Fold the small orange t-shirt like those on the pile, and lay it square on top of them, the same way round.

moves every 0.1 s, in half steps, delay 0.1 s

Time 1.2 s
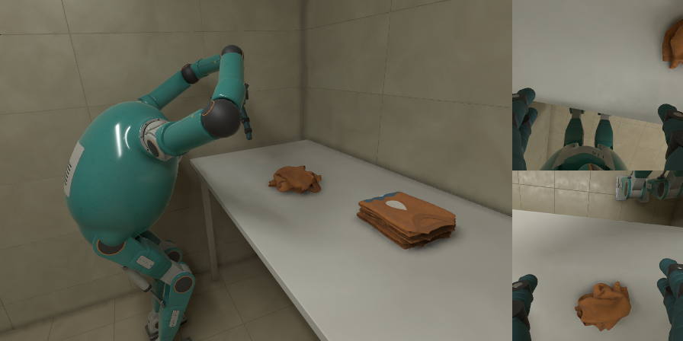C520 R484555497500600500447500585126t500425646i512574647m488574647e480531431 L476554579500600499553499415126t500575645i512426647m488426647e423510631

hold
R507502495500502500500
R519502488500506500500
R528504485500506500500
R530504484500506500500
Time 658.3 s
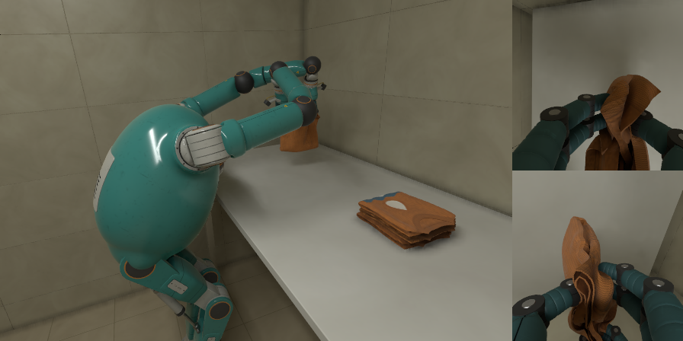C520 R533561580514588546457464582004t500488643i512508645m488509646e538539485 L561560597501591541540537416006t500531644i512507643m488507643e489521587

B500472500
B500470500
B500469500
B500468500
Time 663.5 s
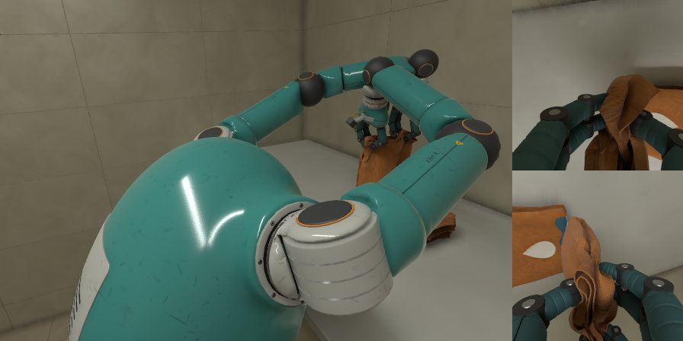C520 R584561463515588546457464583004t500488643i512508645m488509646e587537368 L612560480501591541540537416006t500531644i512507643m488507643e539520468

R486500529 L488500529 B500485500
R487500527 L489500528 B500485500
R488498524 L491500525 B500486500
R490498523 L490500523 B500487500
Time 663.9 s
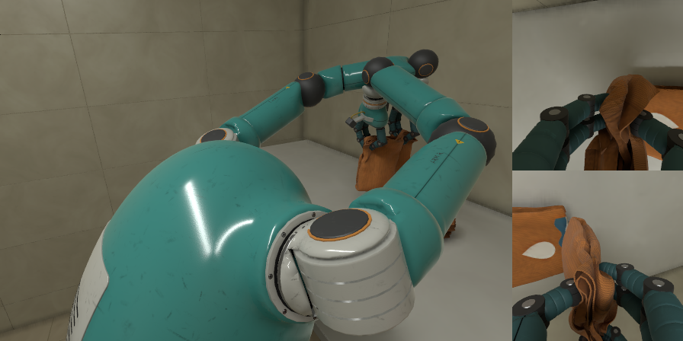C520 R584561464515588546457464583004t500488643i512508645m488509646e584536367 L612560480501591541540537416006t500531644i512507643m488507643e539520466

R491500521 L491500521 B500489500
R491502516 L491500516 B500491500
R494500513 L492500514 B500493500
R495500510 L495500510 B500495500
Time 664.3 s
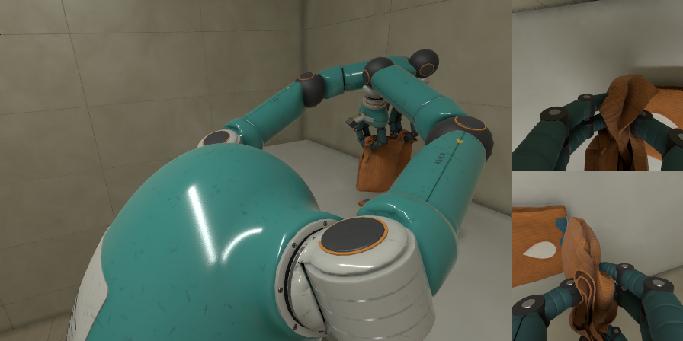C520 R584561463515587546457464583004t500488643i512508645m488509646e582536366 L612560480501591541540537416006t500531644i512507643m488507643e538520464

R498498505 B500497500
L499500503
R495500504500498500500 L495500504500498500500 B500500498
R490500508 L489500511 B500500494
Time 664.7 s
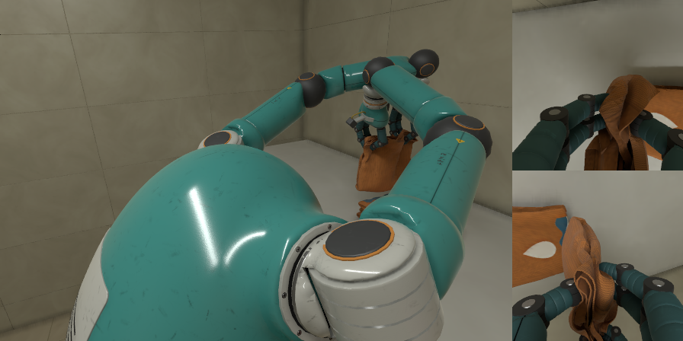C520 R584561463515587546457464583004t500488643i512508645m488509646e582535366 L612560480501591541540537416006t500531644i512507643m488507643e538520464

R484500513500496500500 L483502517500496500500 B500500491
R481500516500494500500 L478502521500494500500 B500500488
R478500520500494500500 L473500525500494500500 B500500485
R473500524500494500500 L469500529500494500500 B500500482
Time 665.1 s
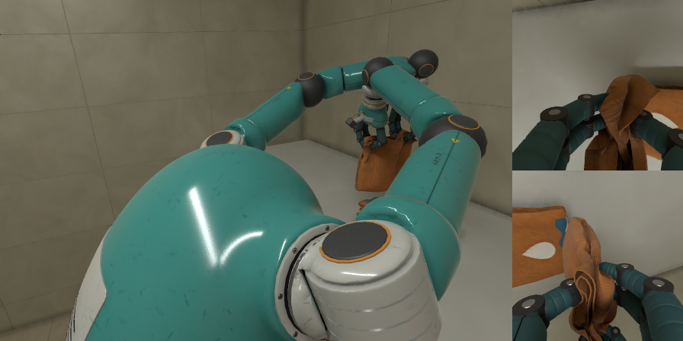C520 R583561463515587546456464582004t500488643i512508645m488509646e579535366 L612560480501591541541537417006t500531644i512507643m488507643e538520466

R469500525500492500500 L466500533500492500500 B500500480
R468500528500492500500 L463500536500492500500 B500500479
R468500528500492500500 L461500537500492500500 B500500479
R466500528500492500500 L461500537500490500500 B500500478
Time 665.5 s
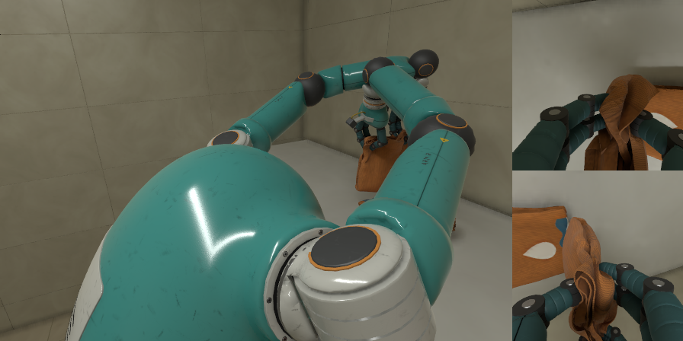C520 R584561463515588546457464583004t500488643i512508645m488509646e574534366 L612560480501591541540537416006t500531644i512507643m488507643e539520469

R464500529500492500500 L461500537501490502500 B500500478
R466500528500492500500 L463500536501492502500 B500500479
R470500527502492499500 L466500533500492500500 B500500481
R473500524502492499500 L469500529500494500500 B500500482
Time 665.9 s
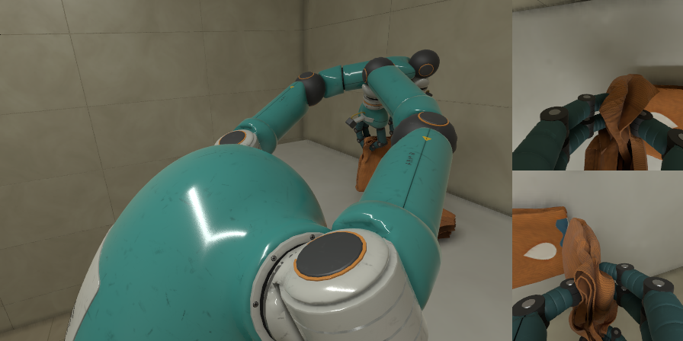C520 R584561463515588546457464583004t500488643i512508645m488509646e567533366 L612560480500591541540538416006t500531644i512507643m488507643e540520471

R476500520500494500500 L474500527500494500500 B500500484
R481500516500494500500 L478500521500494500500 B500500487
R484500513 L483500517 B500500490
R490498508500498500500 L489500511500498500500 B500500493
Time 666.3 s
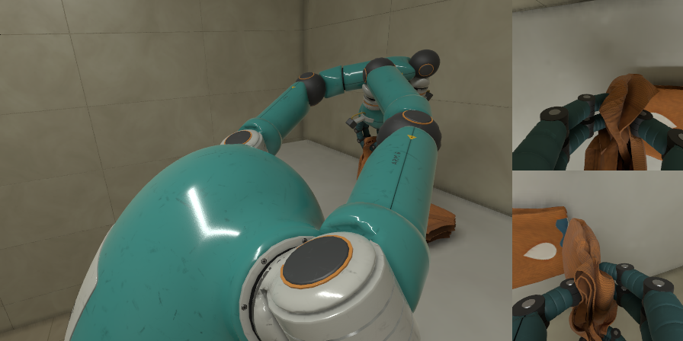C520 R584561463515587546457464583004t500488643i512508645m488509646e562532366 L612560479501591541540537416006t500531644i512507643m488507643e540521473

R495500504 L494500507
hold
hold
hold
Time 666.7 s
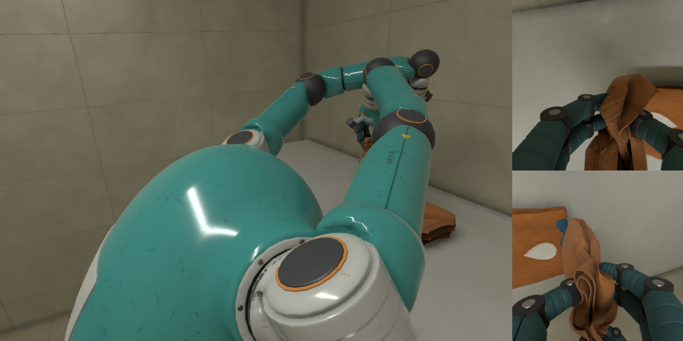C520 R584561463515587546457464583004t500488643i512508645m488509646e560532366 L612560480501591541540537416006t500531644i512507643m488507643e540521474

R500500500 L500500500
hold
hold
hold
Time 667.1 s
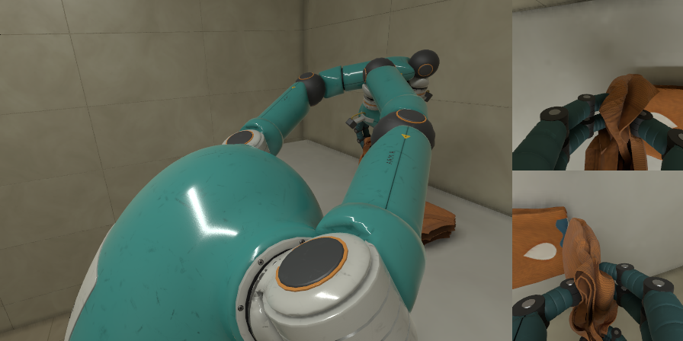C520 R584561463515587546457464583004t500488643i512508645m488509646e560532366 L612560480501591541540537416006t500531644i512507643m488507643e540521474

hold
hold
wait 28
R500506500 L500506500
R499512498 L499512498502500499500
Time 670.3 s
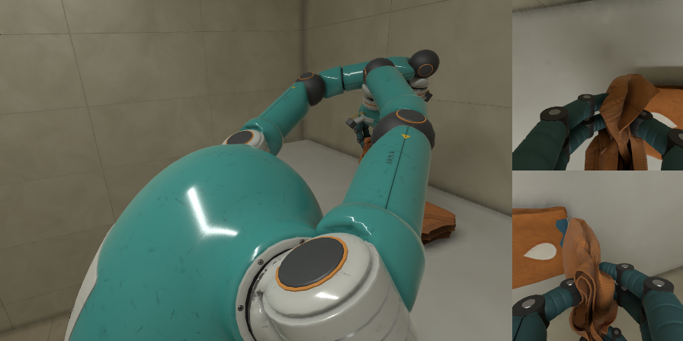C520 R584561463515587546457464583004t500488643i512508645m488509646e560532366 L612560480501591541540537416006t500531644i512507643m488507643e540521474

R499516498503500501500 L499516498
R499516498 L499516498503500501500
R501516497 L501516497503500501500
R501516497503500501500 L500518496
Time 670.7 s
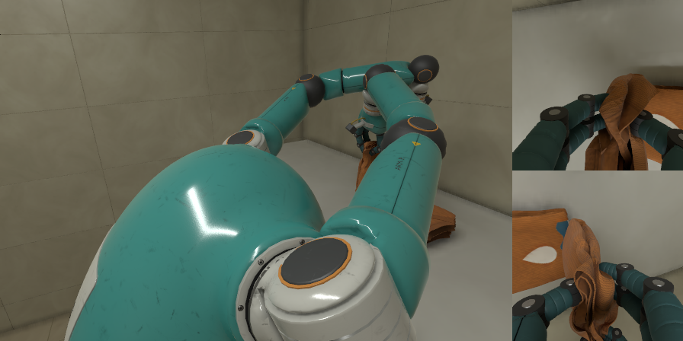C520 R584565463514587547457463582004t500488643i512508645m488509646e563535365 L612563479501591542540539417006t500531644i512507643m488507643e540522474

R501518497 L500518494503500501500
R500518496 L502518493504500500500
R500518496503500501500 L502516493
R500516496 L502514493502498499500
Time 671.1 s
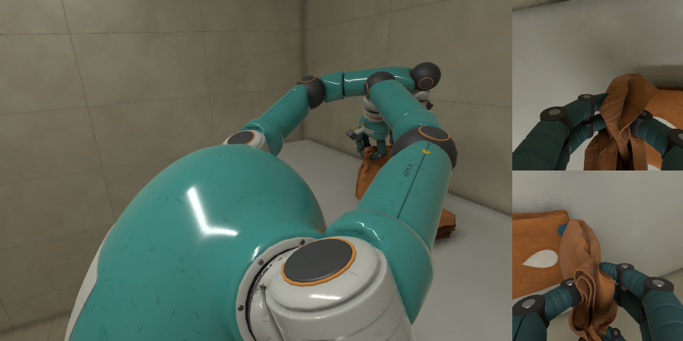C520 R584569462514587548458461582004t500488643i512508645m488509646e567538363 L612567478501590544540541418006t500531644i512507643m488507643e541523474

R502514493503500501500 L502510493503498501500
R502512493503498501500 L503508490505500502500
R503512492504498500500 L504508488505500502500
R505508490505500502500 L507506484505500502500
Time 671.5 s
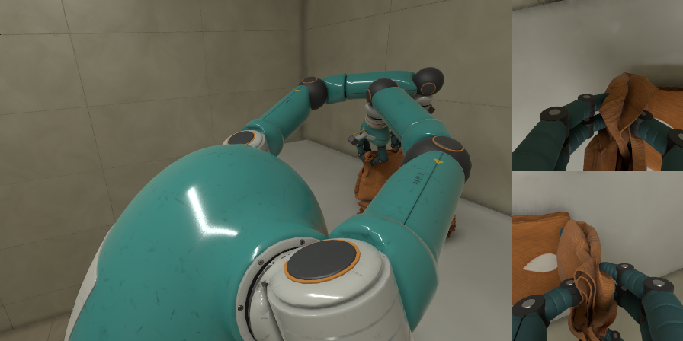C520 R584572461513586550457459581004t500488643i512508646m488509646e571542360 L613569476500588547540543419006t500531644i512507643m488507643e542524474

R506506487505500502500 L508504482507500502500
R509504484505498502500 L509502479507500502500
R509504479505498502500 L510502477505500502500
R510504477508500503500 L511504474505498502500
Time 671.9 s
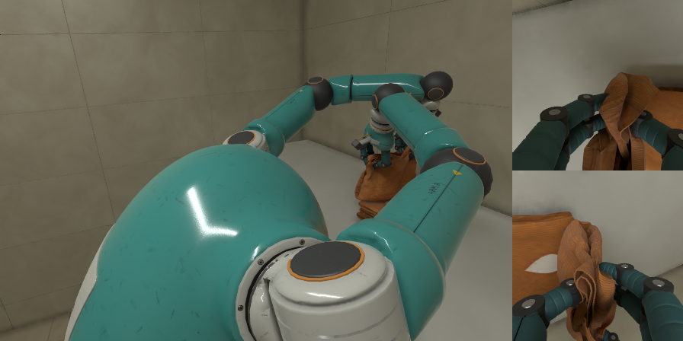C520 R585574458511584554457455579004t500488643i512508646m488509646e576545355 L614570472498586551539547421006t500531644i512507643m488507643e545524471

R512504476508500503500 L512504476507498502500e521494477
R512506476505498502500 L510506477508500503500e518490476
R510506477505498502500 L508506477506500504500e518490476
R510508477508498503500 L509508479505500502500e517494478
